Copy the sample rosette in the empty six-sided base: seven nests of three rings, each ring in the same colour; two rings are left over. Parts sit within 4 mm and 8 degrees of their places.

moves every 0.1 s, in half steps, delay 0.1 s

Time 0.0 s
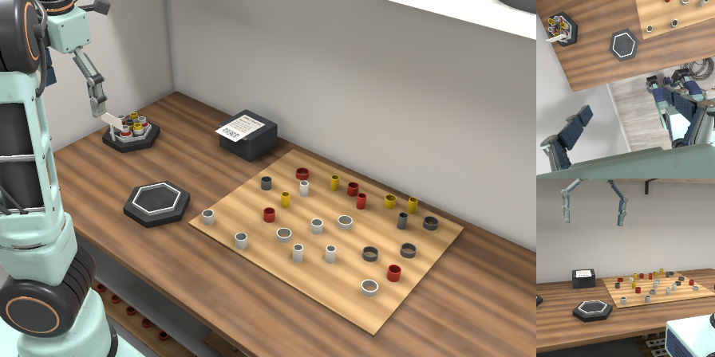C538 R410639489497600509577508437138e425567396

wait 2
B501499500
B501498500
B502497500
B502497500
B503496499
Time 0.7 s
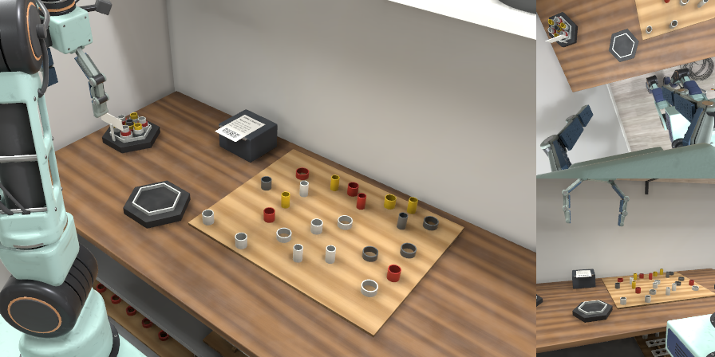C538 R411639489497600509577508437138e426567396

B504495499
B504494499
B504494500
B505494500
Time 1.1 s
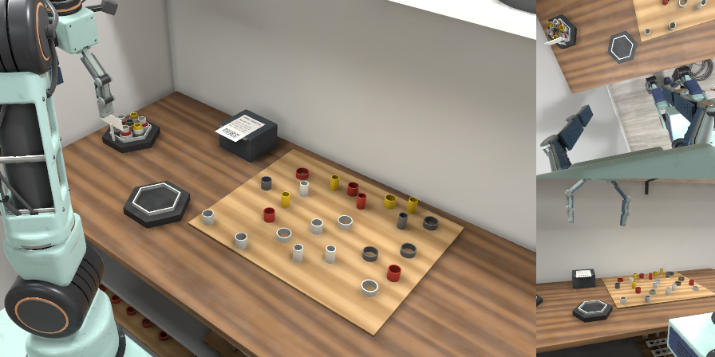C538 R414639489497600509577508437138e429567396

B506493499
B506492499
B505492499
B506492499
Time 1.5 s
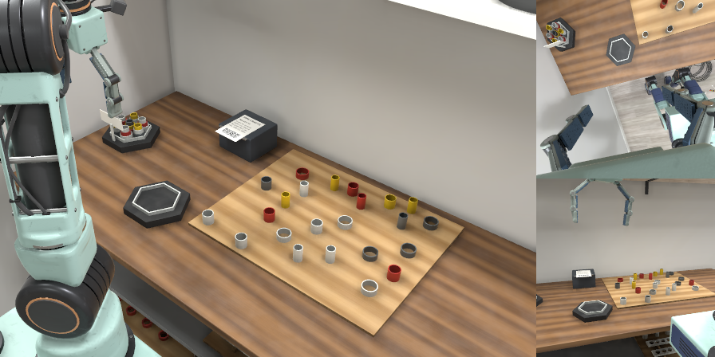C538 R418639488497600509577508437138e433567395

B506491499
B506491499
B506491499
B506492500
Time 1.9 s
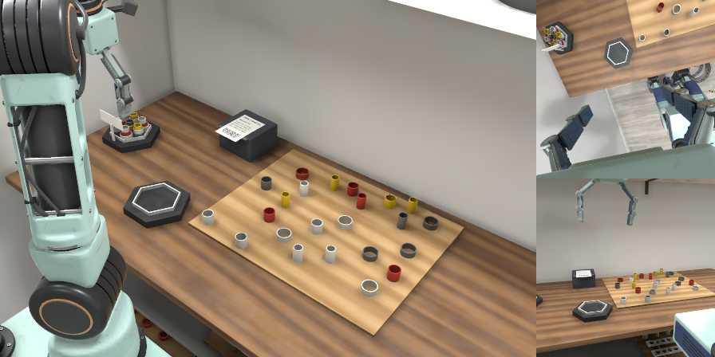C538 R423639488497600509577508436138e438567395

B506492500
B506492499
B506492499
B506492499
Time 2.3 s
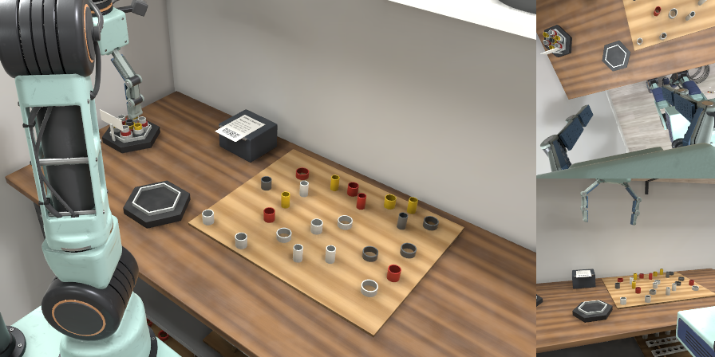C538 R427639488497600509577508436138e442567395

B505493499
B505493499
B504494500
B504495500
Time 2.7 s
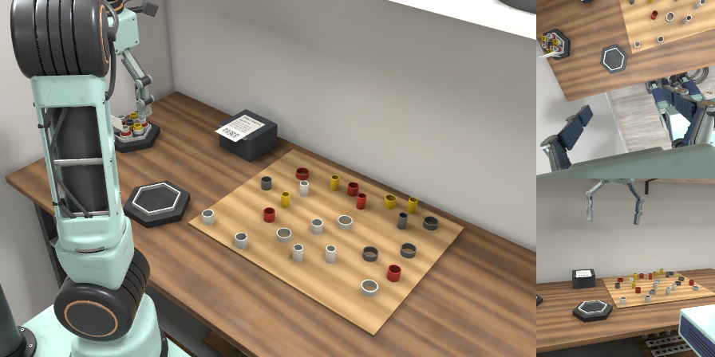C538 R432639488497600509576508436138e446567394

B503496500
B503496499
B502497499
B502498500
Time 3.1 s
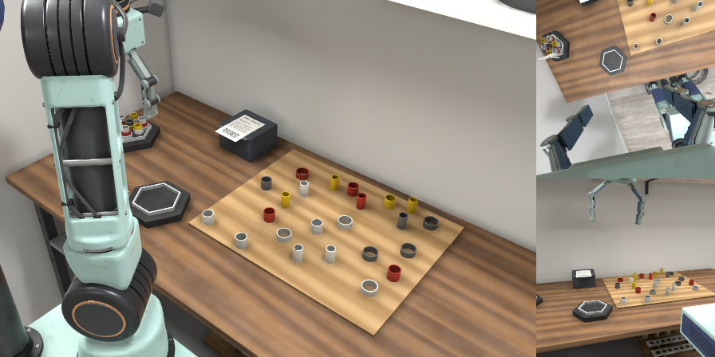C538 R434639487497600509576508436138e448567394

hold
hold
hold
hold
hold
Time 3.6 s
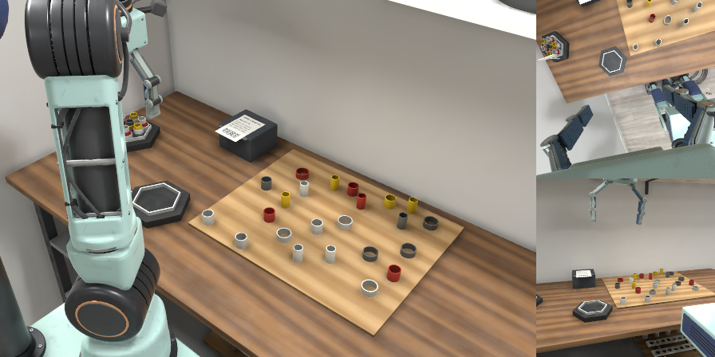C538 R434639487497600509576508436138e448567394

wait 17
Re490500499
hold
R507506501500500500460
R521516501499494499460
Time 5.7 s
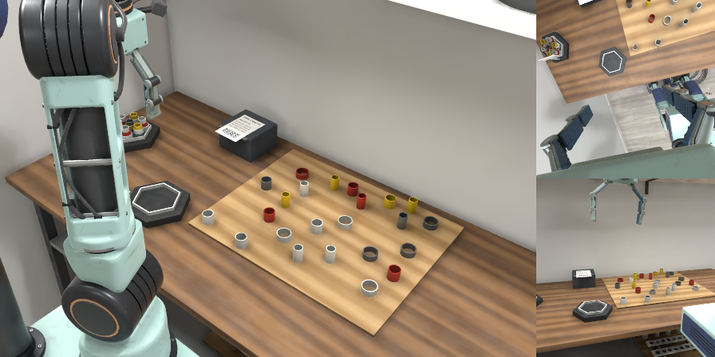C538 R435639488497600509576508436137e447567394

R542530502499490499460
R562544505499486499460
R575552506499482499460
R581556506499480499460e480504523
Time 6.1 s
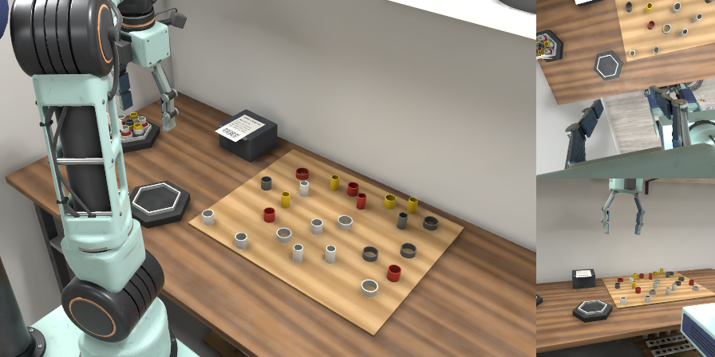C538 R447648488497600507583506444086e443567396

R584560506500476497460e483504531
R588562507500474497500e478508543
R584560509499472499500
R584558506499472499500
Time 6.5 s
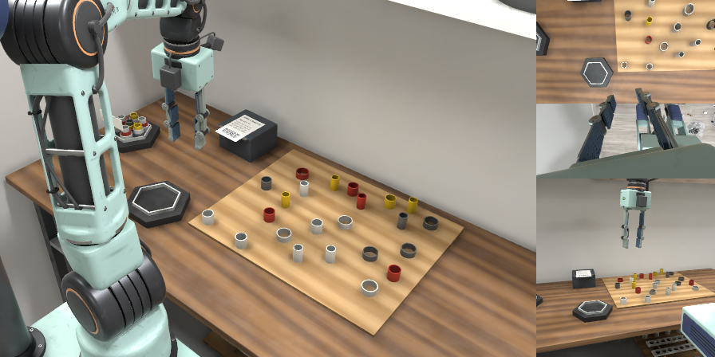C538 R465661489497600505592505461046e438569406

R586558506500472497500
R585560507500470497500
R582558508499470496500
R584560506499472496500
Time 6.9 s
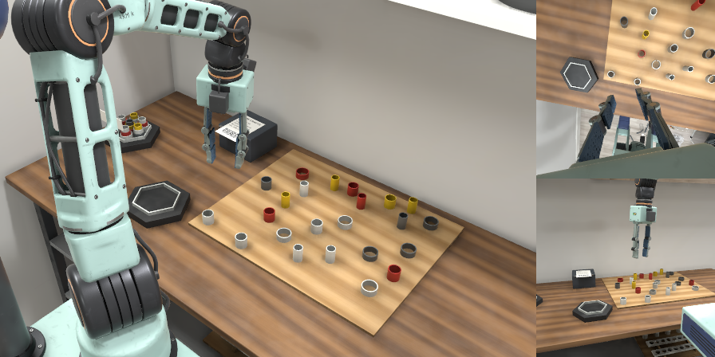C538 R484674491497600503598503482046e438574422

R582564505499472496500
R579568505500472497500
R572572506500474497500
R562574505500478497500e529540559
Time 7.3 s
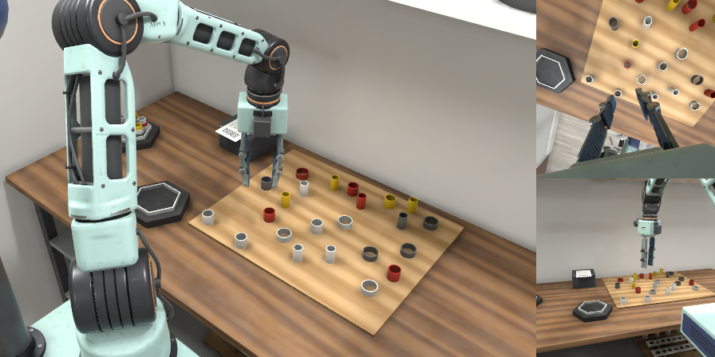C538 R501689491498600501600502502046e445581436

R550576504500480497500
R534572502500484497500
R518562501500488497500
R507544501
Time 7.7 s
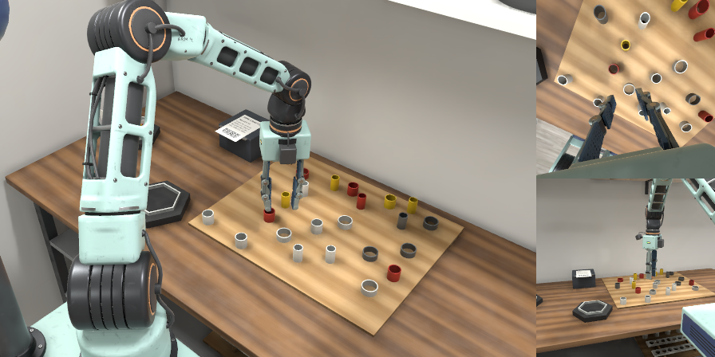C538 R509704492499600499599501515046e451589446

R501528499
R500512500500498500500
hold
hold
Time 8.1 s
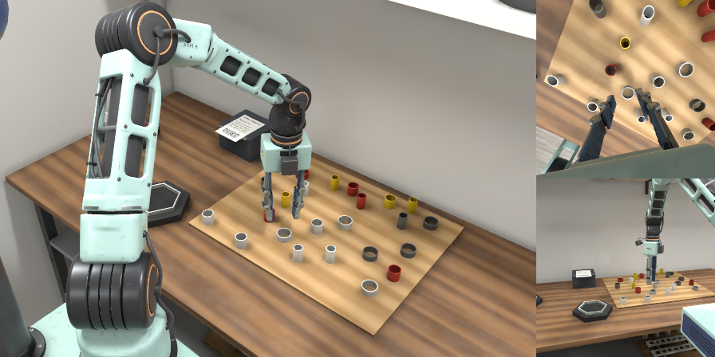C538 R509708492499600499599501516046e452590447

hold
R503508494501500499500
R504520490
R506528489501500499500
